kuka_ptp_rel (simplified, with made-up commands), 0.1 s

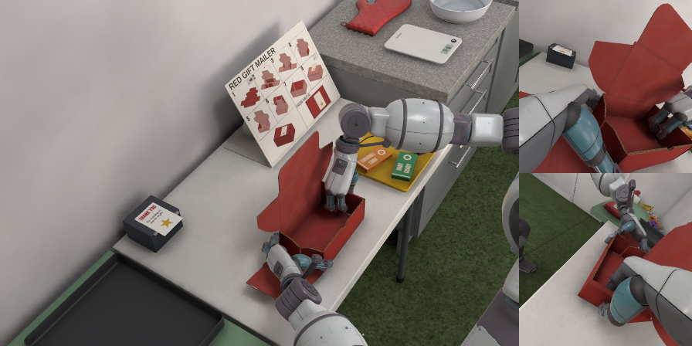R joints 39 28 -35 92 62 -82 -58, 608 -121 37, 0 -13 -99, 0 99 -13, 3, tips 21 43 152, 28 66 153, 6 67 152. L joints 22 37 -35 95 75 -24 24, 617 84 36, 1 -84 -55, -100 -1 0, 119, tips 21 21 147, 30 -137 148, 6 -135 151. Torso joints 540. Base. Camera 22 942 1338, 46 -56 -69, -81 -58 -8

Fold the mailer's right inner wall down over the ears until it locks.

R: GRIP(0.0)
R: SET_thumb({thumb_x -0.5, thumb_y -3.1, thumb_z 1.1})
R: SET_index({index_x -0.1, index_y 1.1, index_z 1.2})
R: SET_middle({middle_x -0.2, middle_y 1.1, middle_z 0.0})
